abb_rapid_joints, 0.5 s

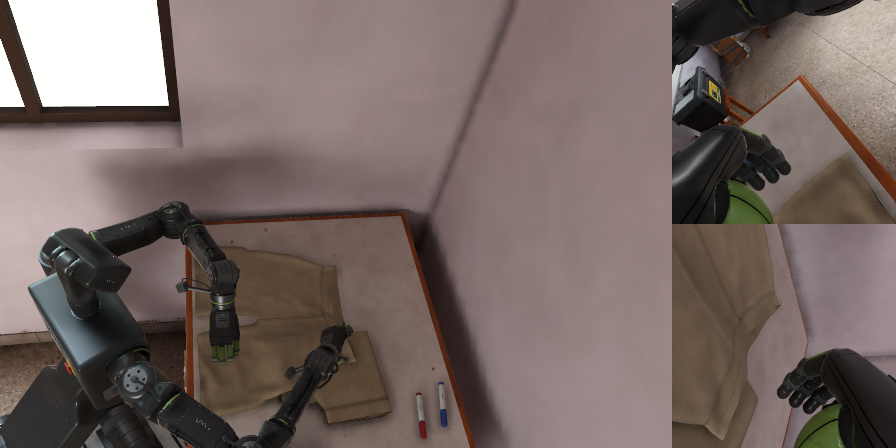R joints 106 76 -110 99 94 -31 -51, 561 -382 138, 56 -25 -79, 48 87 6, 52, tips 15 13 124, 21 81 125, 4 80 125, -12 81 121, -28 82 109. L joints 91 -6 -73 92 107 -72 -24, 262 -197 203, -2 -1 -100, 54 84 -1, 53, tips 15 -13 124, 21 -81 125, 4 -81 125, -13 -81 122, -27 -83 109. Torso joints 353. Base. Camera -119 -854 1673, 48 42 -77, 76 -64 13
T_ROB_R: MoveAbsJ [106.2,75.8,-110.2,99.5,94.3,-31.5,-50.7], vmax, fine, tool0;
T_ROB_R: g_MoveTo 52.5;
T_ROB_R: Set_thumb [15.1,13.0,124.1];
T_ROB_R: Set_index [21.0,80.7,125.1];
T_ROB_R: Set_middle [4.0,80.3,125.1];
T_ROB_R: Set_ring [-12.3,80.9,121.2];
T_ROB_R: Set_little [-27.5,82.4,109.4];
T_ROB_L: MoveAbsJ [91.1,-5.9,-73.2,92.3,107.2,-72.0,-23.8], vmax, fine, tool0;
T_ROB_L: g_MoveTo 52.6;
T_ROB_L: Set_thumb [15.3,-13.1,124.5];
T_ROB_L: Set_index [20.7,-80.7,125.3];
T_ROB_L: Set_middle [4.4,-80.8,125.3];
T_ROB_L: Set_ring [-12.8,-80.7,121.6];
T_ROB_L: Set_little [-27.5,-82.6,109.3];
Set_torso [353.5];
Set_base [0.0,0.0,0.0];

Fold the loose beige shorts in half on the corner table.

T_ROB_R: MoveAbsJ [103.1,71.1,-110.8,93.5,96.9,-28.0,-53.5], vmax, fine, tool0;
T_ROB_R: g_MoveTo 52.7;
T_ROB_R: Set_thumb [15.1,12.6,124.1];
T_ROB_R: Set_index [20.6,80.3,124.8];
T_ROB_R: Set_middle [4.2,80.7,124.9];
T_ROB_R: Set_ring [-12.5,80.3,121.8];
T_ROB_R: Set_little [-27.4,82.4,109.4];
T_ROB_L: MoveAbsJ [95.0,-11.7,-88.1,93.4,110.2,-55.3,-24.7], vmax, fine, tool0;
T_ROB_L: Set_thumb [15.4,-12.3,124.4];
T_ROB_L: Set_index [20.8,-80.7,124.9];
T_ROB_L: Set_ring [-12.8,-80.8,121.6];
T_ROB_L: Set_little [-27.4,-82.3,109.8];
Set_torso [351.0];
